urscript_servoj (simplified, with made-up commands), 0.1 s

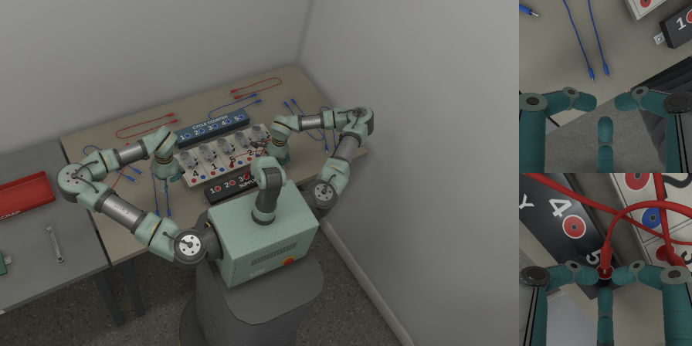R joints 98 58 -115 122 -122 86 -85, 402 -289 45, 0 0 -100, 55 -83 0, 18, tips 0 -17 133, 15 8 133, -14 8 133. L joints 105 43 -94 127 -112 107 -40, 384 168 187, 0 0 -100, 0 -100 0, 23, tips 0 20 132, 17 -10 132, -17 -10 132. Torso joints 380. Base. Camera -482 404 1540, 47 -34 -81, -44 -89 11
right: servoj([1.7087, 1.0181, -2.0064, 2.1334, -2.1216, 1.4972, -1.4757])
right: rq_move(223)
right: set_thumb([0.000, -0.017, 0.133])
right: set_index([0.015, 0.008, 0.133])
right: set_middle([-0.014, 0.008, 0.133])
left: servoj([1.8271, 0.7446, -1.6341, 2.2165, -1.9539, 1.8736, -0.7043])
left: rq_move(213)
left: set_thumb([0.000, 0.020, 0.132])
left: set_index([0.017, -0.010, 0.132])
left: set_middle([-0.017, -0.010, 0.132])
set_torso([0.380])
set_base([0.000, 0.000, 0.0000])

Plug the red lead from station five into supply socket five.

right: servoj([1.7088, 1.0172, -2.0064, 2.1327, -2.1203, 1.4979, -1.4764])
right: set_thumb([0.000, -0.016, 0.133])
right: set_index([0.015, 0.008, 0.132])
right: set_middle([-0.015, 0.008, 0.133])
left: set_thumb([0.000, 0.020, 0.133])
set_base([0.000, 0.000, -0.0001])
